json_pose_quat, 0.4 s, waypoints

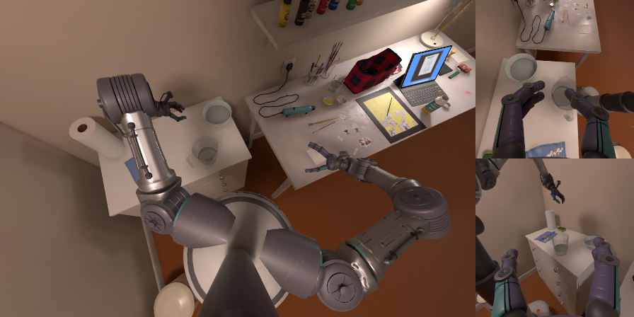R 339 -125 1164, -10 99 -7, 99 10 -2, 83, tips 0 -50 96, 8 49 97, -8 49 97. L 335 356 1175, 46 -48 -74, -72 -69 0, 23, tips 0 17 96, 8 -17 97, -8 -17 97. Camera 33 20 1755, 34 13 -93, 36 -93 0
{"right": {"position": [0.339, -0.125, 1.164], "rotation": [0.511, -0.497, -0.537, -0.451], "gripper": 0.083, "thumb": [0.000, -0.050, 0.096], "index": [0.008, 0.049, 0.097], "middle": [-0.008, 0.049, 0.097]}, "left": {"position": [0.335, 0.356, 1.175], "rotation": [0.141, 0.859, -0.368, 0.328], "gripper": 0.023, "thumb": [0.000, 0.017, 0.096], "index": [0.008, -0.017, 0.097], "middle": [-0.008, -0.017, 0.097]}}

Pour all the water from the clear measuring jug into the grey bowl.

{"right": {"position": [0.339, -0.125, 1.121]}, "left": {"position": [0.335, 0.355, 1.133], "gripper": 0.022, "index": [0.008, -0.017, 0.096], "middle": [-0.008, -0.017, 0.096]}}
